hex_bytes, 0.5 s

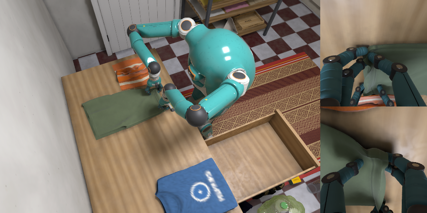R -72 1285 864, -6 100 -2, 90 6 43, 36, tips 0 -29 146, 12 24 147, -12 24 147. L -10 1277 736, -15 98 9, -89 -10 -44, 0, tips 0 -3 143, 12 -19 143, -12 -7 148. Base. Camera 2103, -2 86 50, 100 2 0

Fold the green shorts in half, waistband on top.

7FE7C38038147FE800FFF80093A78B8007117B18007137B4800800800800800800FED800800800800800800800800800800800800
